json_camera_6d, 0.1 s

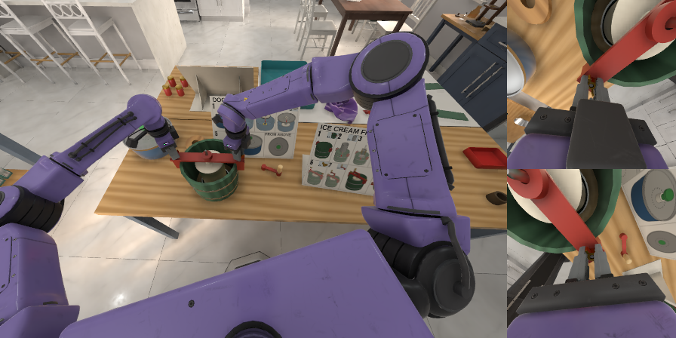R -57 -53 654, -1 53 85, 46 -75 47, 15. L -309 -58 658, -1 54 84, 55 71 -45, 15. Base. Head -16 58. Camera 739, 0 -54 -84
{"right": {"position": [-0.057, -0.053, 0.654], "rotation": [-0.890, -0.392, 0.233, 0.456, -0.753, 0.475], "gripper": 0.015}, "left": {"position": [-0.309, -0.058, 0.658], "rotation": [0.836, -0.458, 0.303, 0.549, 0.707, -0.446], "gripper": 0.015}, "base": [0.000, 0.000, 0.000], "head": [-0.279, 1.004]}

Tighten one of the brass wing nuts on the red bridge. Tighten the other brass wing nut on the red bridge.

{"right": {"position": [-0.053, -0.050, 0.652], "rotation": [-0.567, -0.694, 0.443, 0.824, -0.474, 0.310], "gripper": 0.000}, "left": {"position": [-0.306, -0.059, 0.658], "rotation": [0.996, -0.074, 0.050, 0.089, 0.840, -0.536], "gripper": 0.000}, "base": [0.000, 0.000, 0.000], "head": [-0.279, 1.004]}
